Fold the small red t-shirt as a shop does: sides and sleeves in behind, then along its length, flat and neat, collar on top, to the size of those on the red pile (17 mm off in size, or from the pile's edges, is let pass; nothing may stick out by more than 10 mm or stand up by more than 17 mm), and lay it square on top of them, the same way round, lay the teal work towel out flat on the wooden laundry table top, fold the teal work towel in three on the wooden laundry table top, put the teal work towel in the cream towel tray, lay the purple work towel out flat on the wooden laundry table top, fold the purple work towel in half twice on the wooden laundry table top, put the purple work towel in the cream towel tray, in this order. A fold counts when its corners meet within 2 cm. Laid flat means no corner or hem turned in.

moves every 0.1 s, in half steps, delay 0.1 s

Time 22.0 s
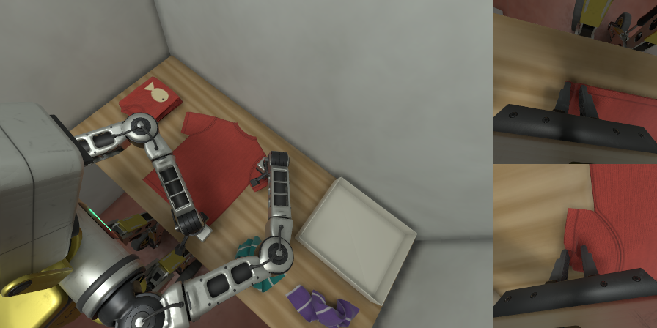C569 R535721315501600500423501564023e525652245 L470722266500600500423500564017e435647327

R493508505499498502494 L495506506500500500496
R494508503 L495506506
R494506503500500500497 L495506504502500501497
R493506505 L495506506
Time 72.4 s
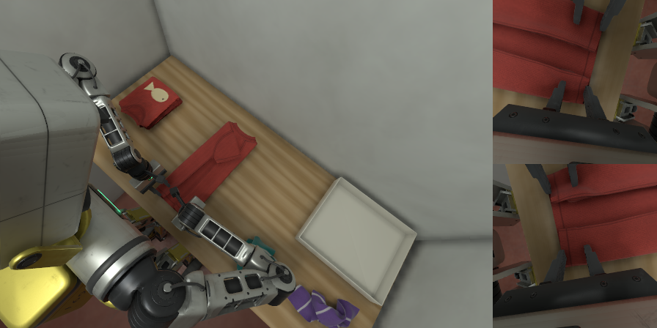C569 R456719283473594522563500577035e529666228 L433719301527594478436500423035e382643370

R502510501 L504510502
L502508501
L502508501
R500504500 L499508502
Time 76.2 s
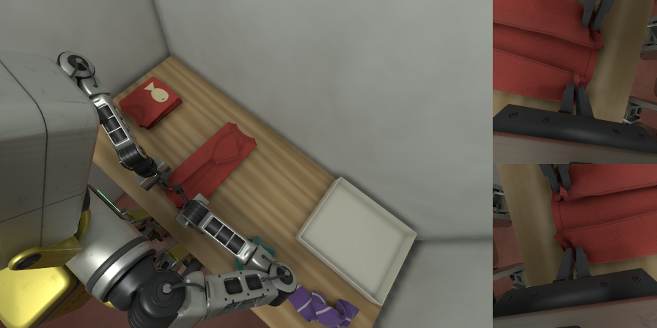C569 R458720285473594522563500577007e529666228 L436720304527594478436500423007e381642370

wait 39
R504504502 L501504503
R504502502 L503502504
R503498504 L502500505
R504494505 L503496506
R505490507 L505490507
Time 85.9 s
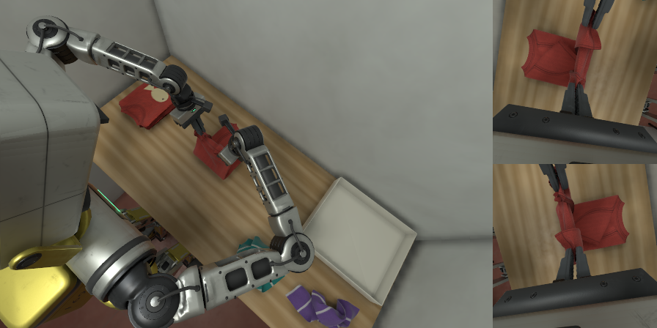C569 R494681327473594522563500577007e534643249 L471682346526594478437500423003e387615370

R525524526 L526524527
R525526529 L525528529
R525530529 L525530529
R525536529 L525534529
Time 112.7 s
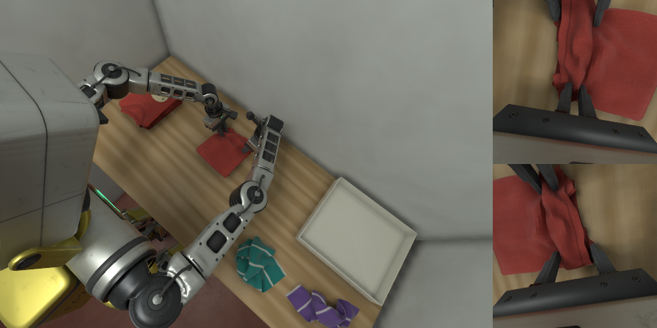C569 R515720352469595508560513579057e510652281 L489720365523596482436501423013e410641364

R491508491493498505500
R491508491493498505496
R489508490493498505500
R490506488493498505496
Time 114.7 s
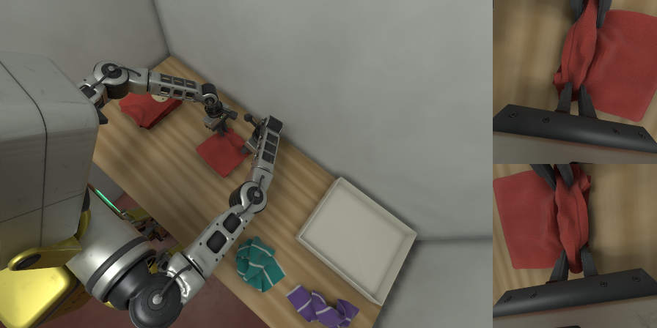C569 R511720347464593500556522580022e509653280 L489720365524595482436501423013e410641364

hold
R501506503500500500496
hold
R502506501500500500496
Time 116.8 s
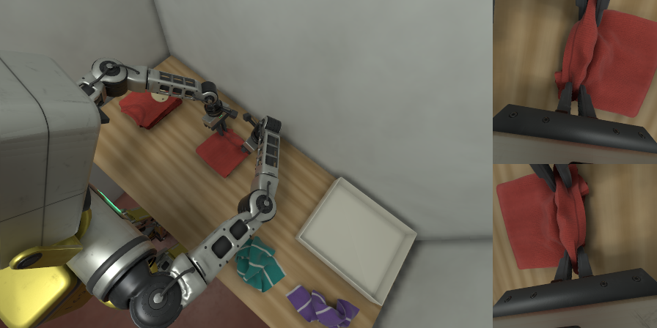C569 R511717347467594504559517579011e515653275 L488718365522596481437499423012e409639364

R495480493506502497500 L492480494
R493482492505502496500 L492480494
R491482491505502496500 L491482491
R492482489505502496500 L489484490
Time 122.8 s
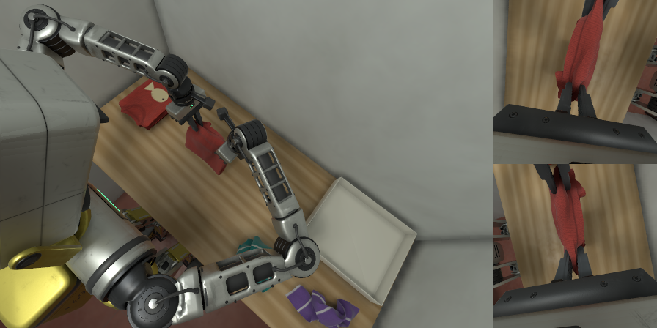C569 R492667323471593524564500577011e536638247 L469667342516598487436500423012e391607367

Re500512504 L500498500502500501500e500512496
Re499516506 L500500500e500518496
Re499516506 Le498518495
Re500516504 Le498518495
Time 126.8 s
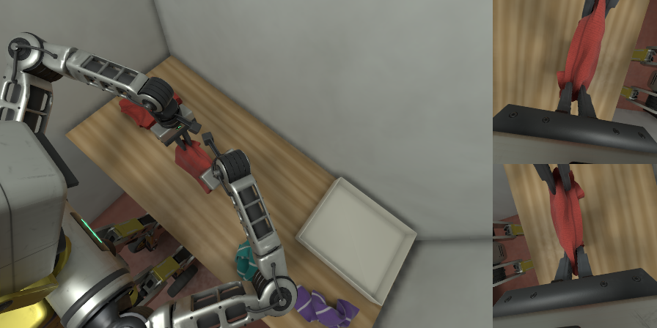C569 R482667302473593526569500573011e521643225 L461667322515598486432500427012e383612350

B455501476
B467500482
R503502504 L501502503 B483500490
hold
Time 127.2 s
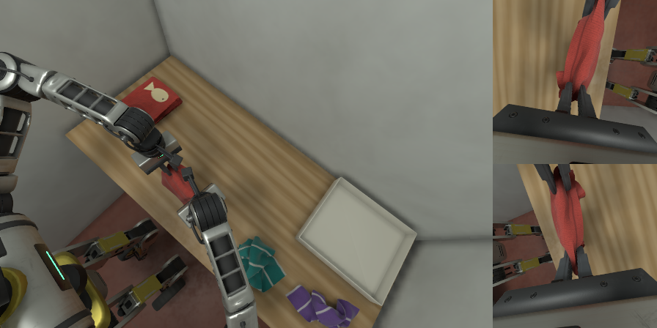C569 R473667282475593528573500568011e506643202 L453667304514598485427501432012e378612337

hold
hold
hold
hold
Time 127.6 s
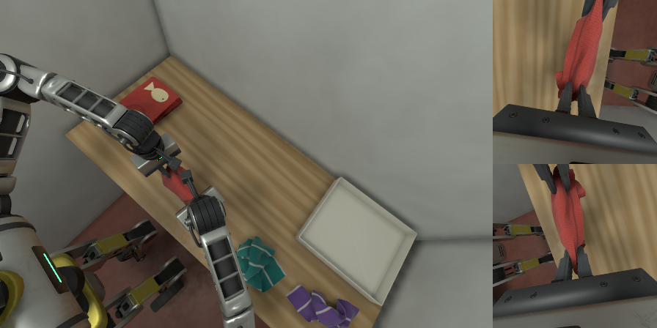C569 R472668281475593528574500567011e505643201 L452667302514598485426500433012e377612337

hold
hold
hold
R500500500 B501500506
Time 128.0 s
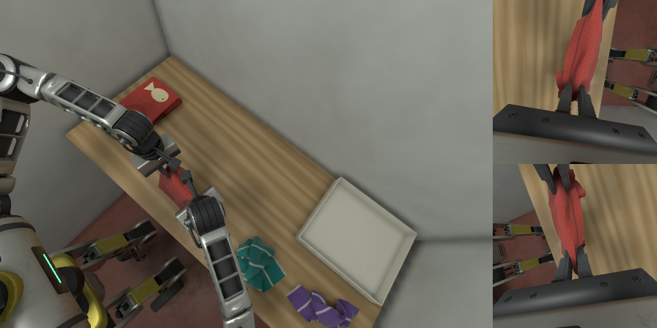C569 R472668280475593528574500567011e505643201 L452667302514598485426500433012e377612337

B502500518
R499500502 B503500534
B503500547
L496500503 B504500558
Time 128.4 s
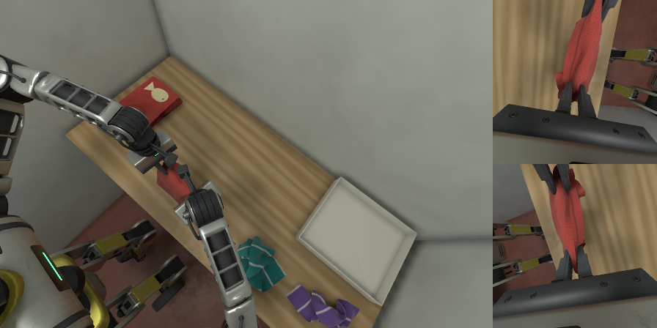C569 R469668285473593527571500571011e506643208 L449667306515598486430500429012e372612337

R499500502 B505500566
B505501571
B505501571
B505500568
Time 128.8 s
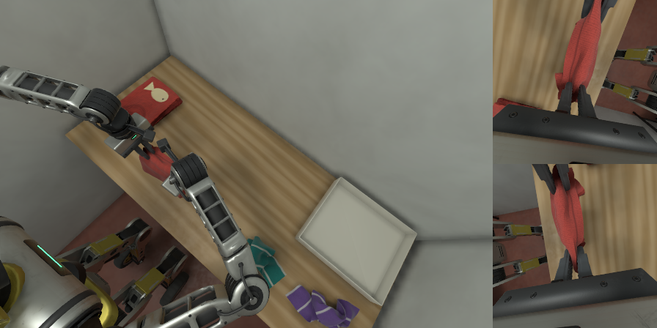C569 R459668300469593522558500581011e508643233 L434667317517598489442500418012e351612333

B505500562
B504500553
B503500541
B502500526
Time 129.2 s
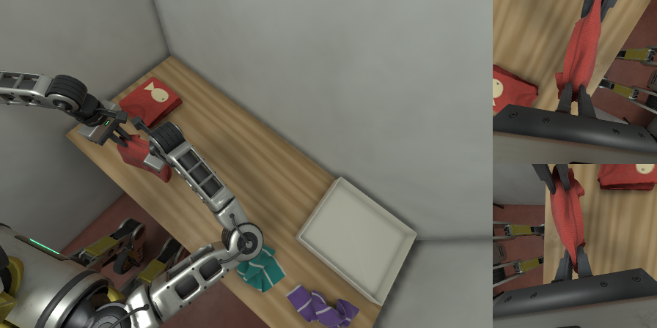C569 R441668316465593515539500592010e504643257 L414667327519598492461500408012e331612327

L503500499 B501500511
R504500497 L504500500500500500506 B508500502
B523500499
B538500500
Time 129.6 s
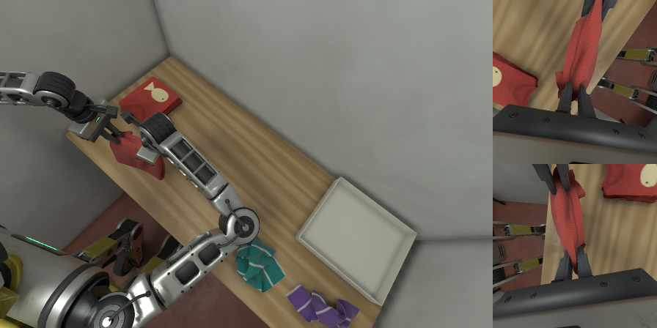C569 R437668319465593513534500594010e503643264 L409667329520598493466500406012e327612325

B544500501
B541500501
B530500500
hold
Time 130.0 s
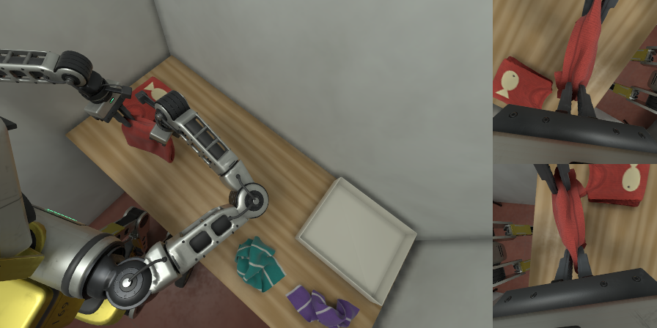C569 R443668336465593513534500594010e509643280 L416668346520598493466500406012e333612341

hold
hold
hold
hold
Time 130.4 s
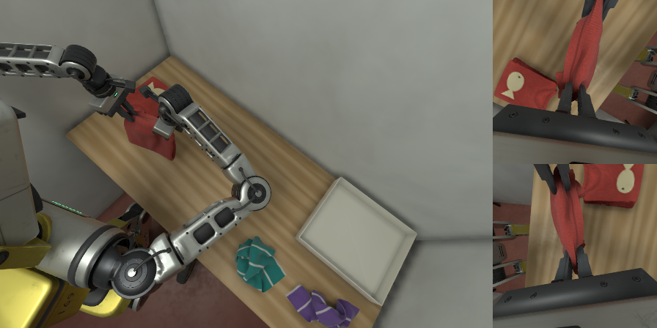C569 R444667338465593513534500594010e510643283 L417667348520598493466500406012e334612344

hold
hold
hold
hold
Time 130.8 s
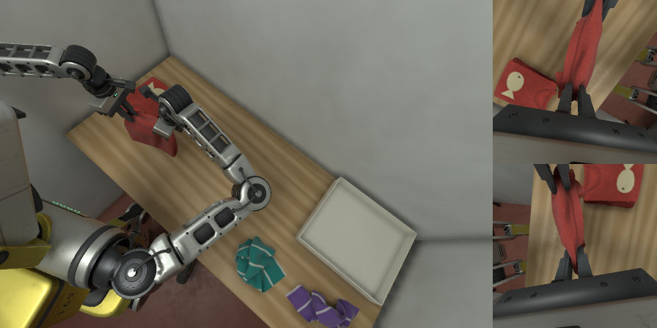C569 R444668338465593513535500594010e510643283 L417667348520598493466500406012e334612344

hold
hold
hold
hold
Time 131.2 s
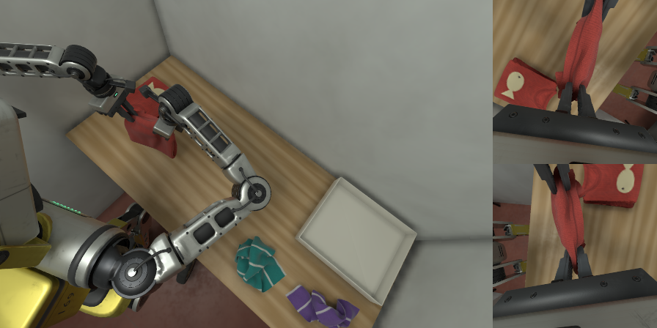C569 R444668338465593513535500594010e510643283 L417667348520598493466500406012e334612344

hold
hold
hold
hold
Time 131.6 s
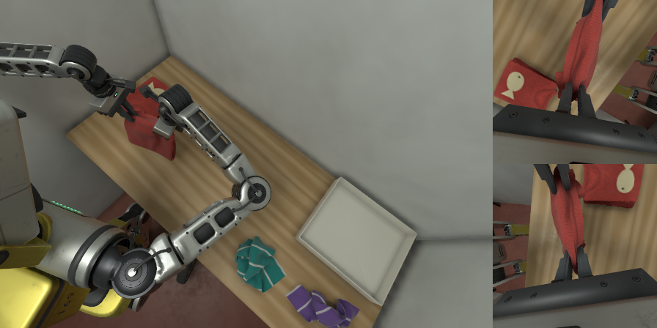C569 R444668338465593513535500594010e510643283 L417667348520598493466500406012e334612344

hold
hold
hold
hold
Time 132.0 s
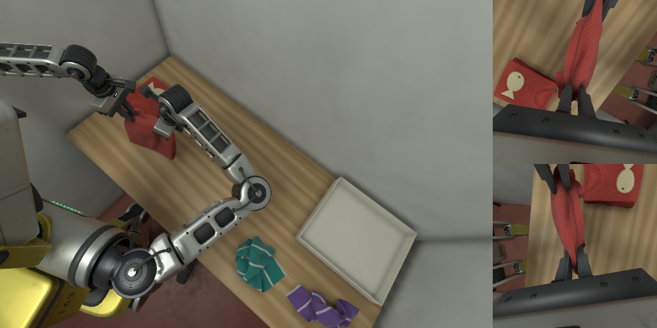C569 R444668338465593513535500594010e510643283 L417667348520598493466500406012e334612344

hold
hold
hold
R503500508501502498500 L504500509503500499500
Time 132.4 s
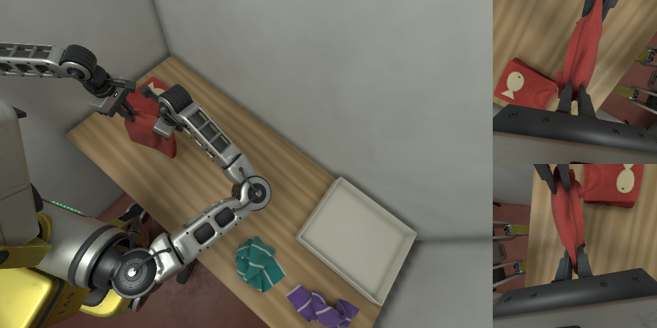C569 R444668338465593513535500594010e510643283 L417667348520598493466500406012e334612344

R507500517503504499500 L508500520503502499500
R509500525505504498500 L510500528504502497500
R512500529506506497500 L512500533506502497500
R514498534506508497500 L514500539506504497500
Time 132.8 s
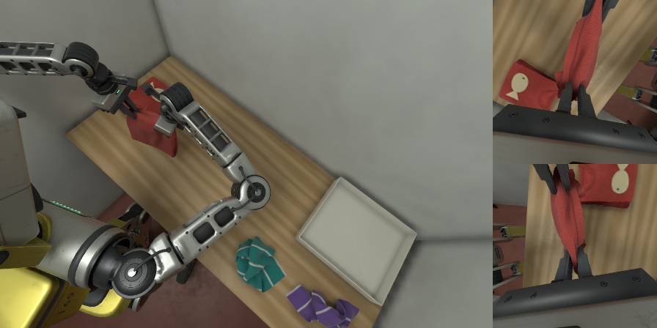C569 R445668342466593516537498593010e510643284 L418667352521598495465502406012e335613345

R513500541506508497500 L515500544506504497500
R513502545507510495500 L516500551509504496500
R512500547509510496500 L514502555511504497500
R511500551510512494500 L512502558511504497500
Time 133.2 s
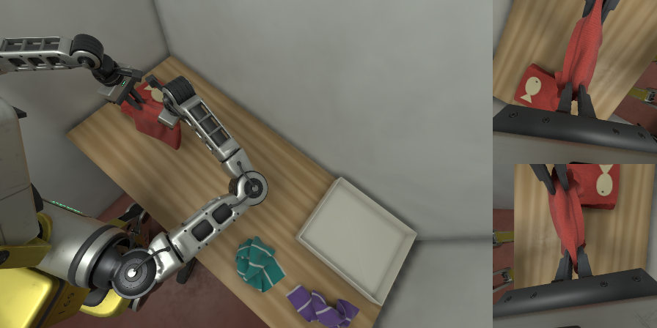C569 R448668350470593522542492590010e508642286 L421667362523597499462508408012e338614346

R510502555510512494500 L510500562512506495500
R505502559512512495500 L509500565512506495500
R501500559514514496500 L506502566512506495500
R499500558512514495500 L503502567512506495500
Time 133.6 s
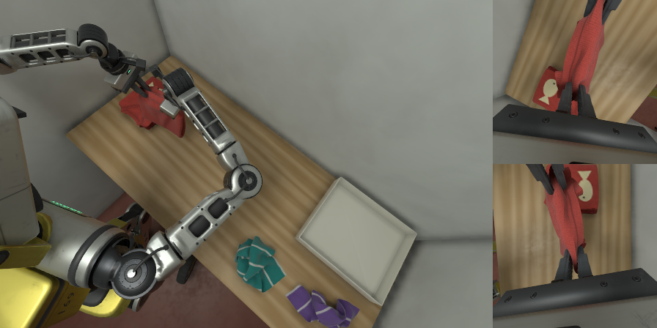C569 R450668362475592531549484585010e504641290 L424668375526596506458517411012e342617347

R495502561512514495500 L499502570514506494500e510506503
R492504562514514496500 L497502571514506494500
R489502560514514496500 L493504569514506496500
R485502558514514496500 L488504566514506496500
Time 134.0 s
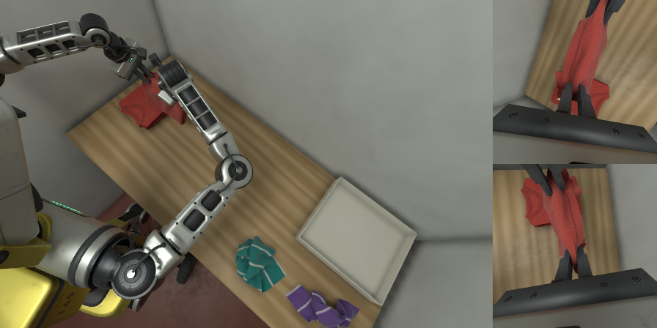C569 R449669375482589541557475578010e498640296 L424668390531594513455527415012e344619348

R481504558514514496500 L486504565514506496500
R480504555513514498500 L483504563514504496500
R477502551513514498500 L483504559513504498500
R477502549513512498500 L480504555511504497500
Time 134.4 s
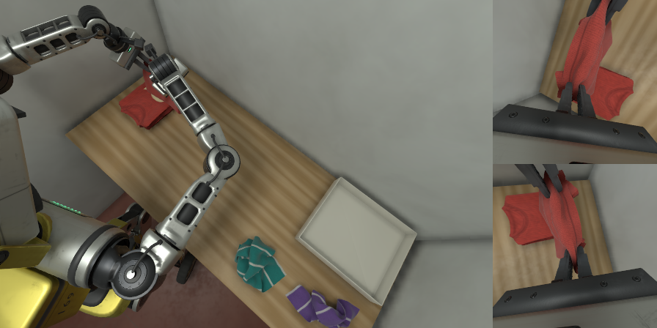C569 R446669386489586549563468570010e490639302 L422669403534592519452534419011e346623348

R476502546511512497500 L480504551511506497500
R476504542510510498500 L479504548511504497500
R476504537510510498500 L479504543510504498500
R477504531507508499500 L481504535507504499500
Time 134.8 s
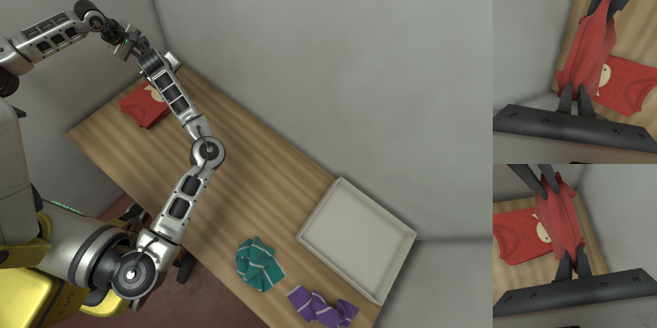C569 R440670398495582557569461561010e480639306 L417670416537589526450543424011e346626349

R479502527507506499500 L483502532507502499500
R483502523507506499500 L484502526507502499500
R486502518505506498500 L487502520505502498500
R493500510 L492502511
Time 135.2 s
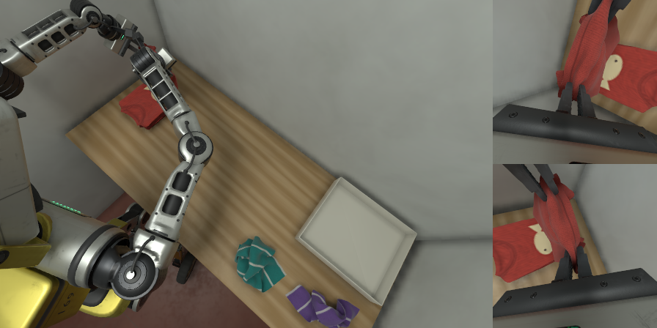C569 R436671404499579562572458555010e473639309 L413671422539587530449547428011e347628349

hold
hold
hold
hold
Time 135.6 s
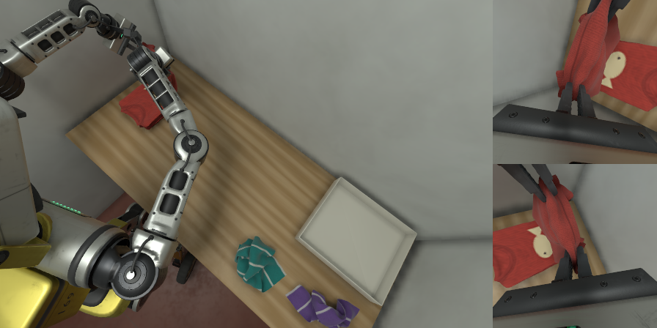C569 R435671405500578563572457554010e471639310 L412671424539587530449548429011e347628349

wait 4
R503502504503502499500 L502502505503500499500
R507506508504504497500 L506504510504498497500
R511508513505504496500 L511508513505498496500
R512508515507504495500 L512510515507500495500
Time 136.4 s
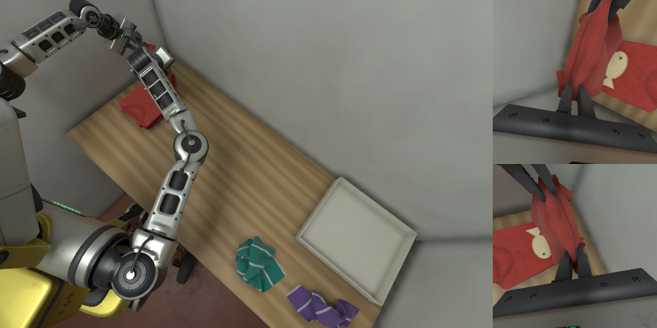C569 R435672406502577564573455552010e471639310 L413671425540586532450550429011e348629349

R512510515507504495500 L511510517510500494500
R512512515507504495500 L513512518508498493500
R512510515507504495500 L514510516508498493506
R514510516508504493500 L513510514508498493500
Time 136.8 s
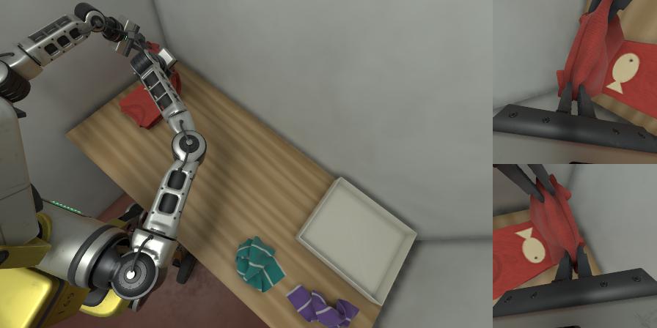C569 R438674410506574567572450548010e469640310 L415674428544582537453556432011e349631350

R511508513507504495500 L509508514507498495500
R508506511505504496500 L508506511506500497500
hold
L501502503
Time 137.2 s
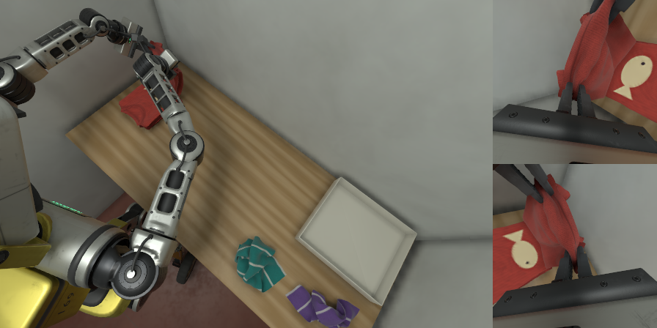C569 R440676412511571570572446544010e468641310 L417675431546579541455560434011e350633350

hold
hold
hold
hold
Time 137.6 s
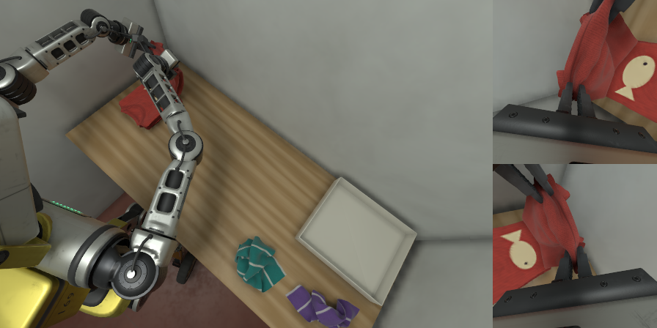C569 R440676413512570570571445543010e467641310 L418676431547578541455561435011e350634350

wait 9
R497508496499500502500 L496508498497500501500
R494514495498498504500 L492514494496500503500
R491514491495498504500 L489514490495500504500
R487510486494496503500 L487510486495500506500
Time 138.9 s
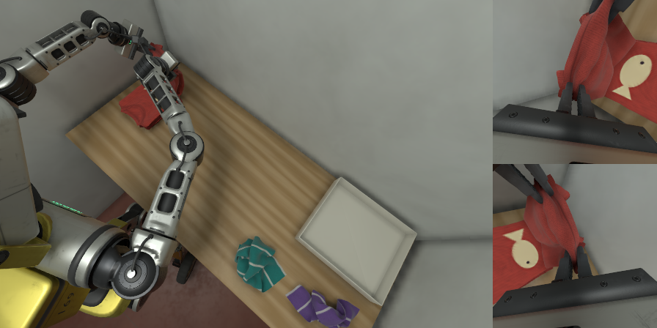C569 R440678412510571569572447545010e468642310 L417678430546580540455559433011e350634350

R485506481493494505500 L484506483492502507500
R483504477491494509500 L480504478489502508500
R477502474490494511500 L477502474488502510500
R473502470488492510500 L475502471487502511500
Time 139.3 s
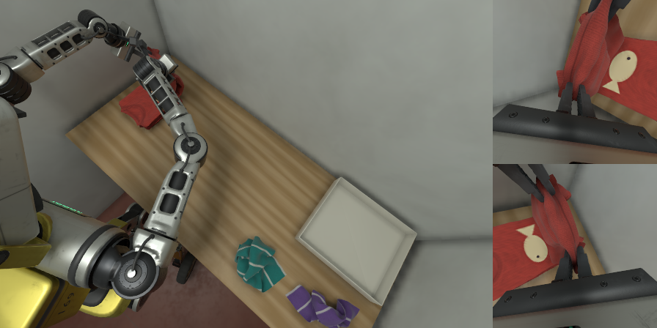C569 R436679408503576565573453551010e470643310 L413679426542584534451552430011e347633350

R474504468486492509500 L473504470486502513500
R473508470485492510500 L473508470485502512500
R470512471487492511500 L471512469485502512500
R471514469487492511500 L471514469485502512500
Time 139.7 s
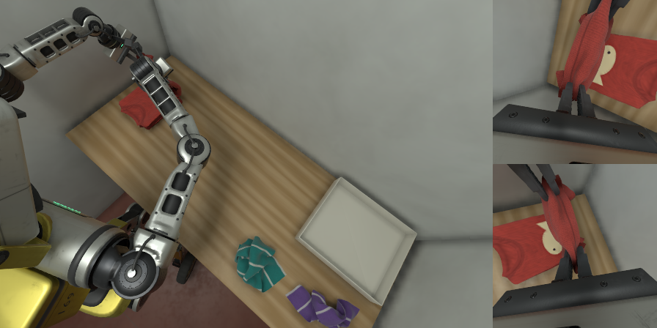C569 R431680402495581559572462558010e472643309 L408680421535590525446542427011e344631350

R472516467486490513500 L473516470485502512500
R475520471485490512500 L473518470484504514500
R476524472485492512500 L475524471484504514500
R475526474487492511500 L475526474486502513500
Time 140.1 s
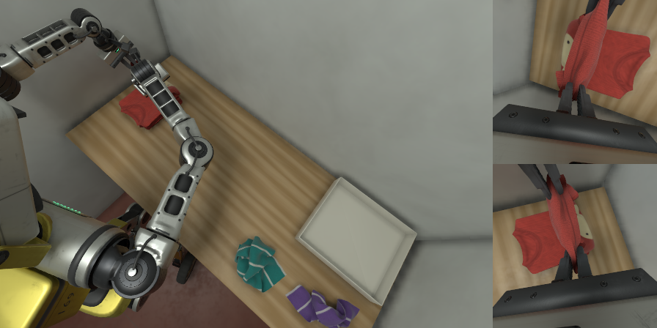C569 R425684395484585549571475566010e473646309 L402684414527595514442528424011e342631350

R477528474488492510500 L479528475487502511500
R481528476489494508500 L480528478489502508500
R482530479492494507500 L482530479492502507500
R484528483493494505500 L482530482492500507500
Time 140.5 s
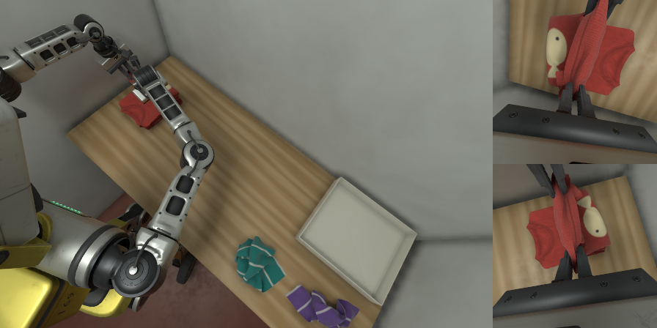C569 R419690389475588540568487572010e473650308 L397690408519598504438515423011e342633350

R486528484493496505500 L485530485493500505500
R489528487495496504500 L488528489495500506500e502504501
R489526490496498503500 L489526490495502504500
R493524492496498503500 L494522490496502503500
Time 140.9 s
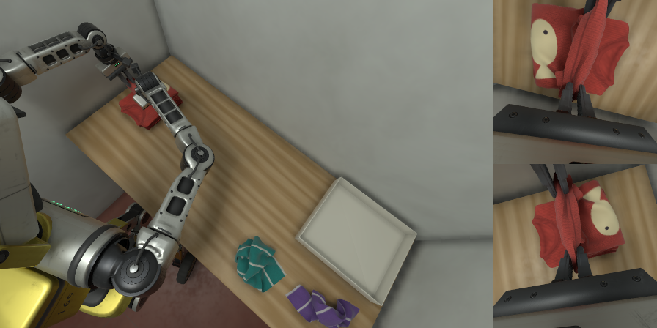C569 R416697386470589535566492575010e473653307 L394697405515599499438508422011e340634350

R495520493496498503500 L493522492496500503500
R496518495498498504500 L496518495498500504500
R497510496 L498510499
hold
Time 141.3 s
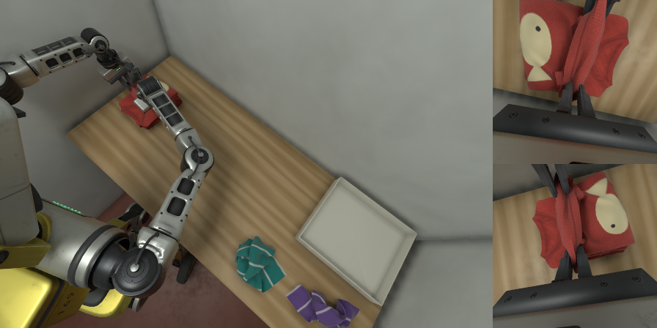C569 R415701385468589533565495576010e473656307 L393701403513599497437506423011e340636350

hold
R500500500
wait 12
R502490501 L502492501
R504480505501502498500 L504482505501500498500
R506474505502502496500 L508474506504500497500
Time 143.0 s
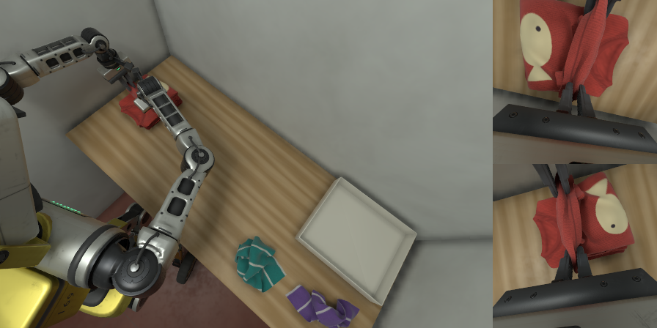C569 R415700385468589533565495576010e473656307 L393700404513599497437506423011e341636350

R508472506504502497500 L509470509505498496500
R509468509505502496500 L511468513505498496500
R512464511505504496500 L513466514507500495500
R514464512507504495500 L517466516508500493500
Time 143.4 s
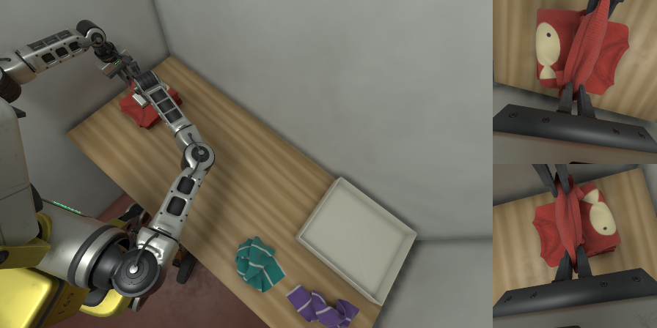C569 R417693387472589537567491574010e473652308 L395693406516599500438510422011e341634350

R517464516508506493500 L518464518509498491500
R518464518508506493500 L521464520511498492500
R521462520511506492500 L524464524515498490500
R525464525512508490500 L528466528515496488500
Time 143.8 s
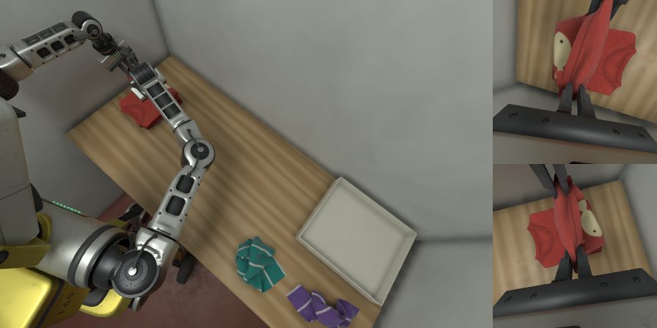C569 R421685390478587543569483570010e474648308 L399685410522597508439520423011e341631349

R528464528513510489500 L529468531516496486500
R530468529514510487500 L531472532519498485500
R530470529515510488500 L531474532519498485500
R529472531515508490500 L532478533516498486500
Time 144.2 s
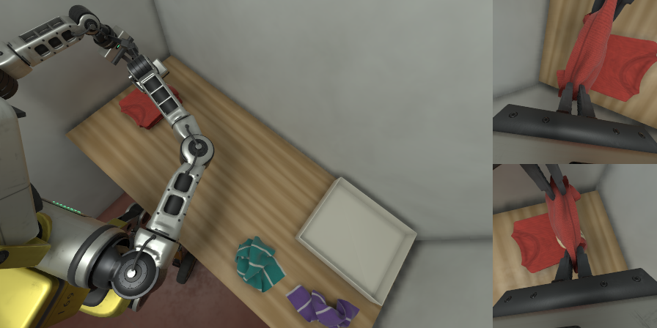C569 R426678396487585552571472564010e474643309 L405679416531593519443534425010e342629349

R531476532515508490500 L534482534516496486500
R532480530513508489500 L532486535515496488506
R530482529513508489500 L531488532515498488500
R530490529512508490500 L529494531515498488500
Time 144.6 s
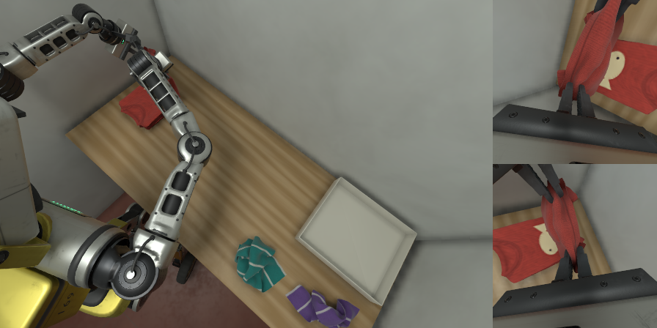C569 R434673403499579561572458555010e473640309 L413675424540586532450550429010e345630350

R526496527512508490500 L527498530515498490500
R523498526511508492500 L525502526512498490500
R522500523511506492500 L519506524512498490500
R519504519508506493506 L518506521511498492500
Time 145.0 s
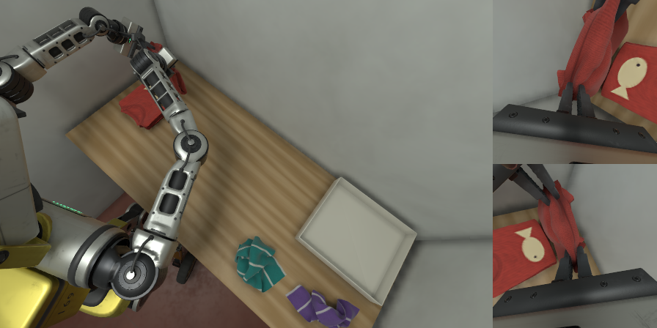C569 R439672409507573567572450547010e471639310 L419675430546579540455560434010e350632350

R517506516507504495500 L516506517508498493500
hold
R504500502
R500498500501502498500
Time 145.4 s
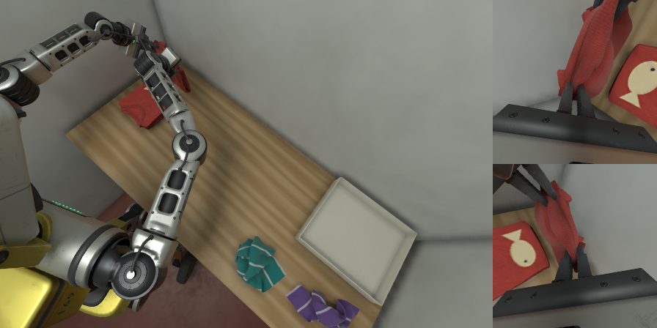C569 R442673412511570570572445544010e470639310 L421676433549575544458565436010e352635350

hold
R500500500500500500500
R500500500
hold
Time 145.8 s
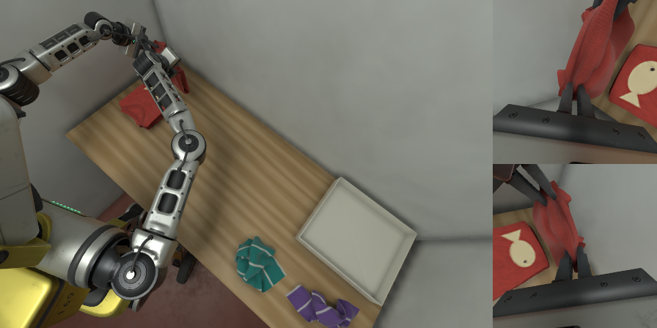C569 R442673412512570570571445543010e470639310 L421676432549575544458565436010e351635350

hold
hold
hold
hold
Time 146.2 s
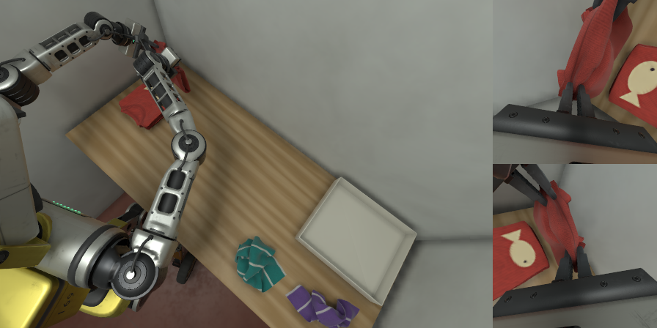C569 R442673412511570570572445543010e470639310 L421676432549575544458565436010e351635350

hold
hold
hold
hold
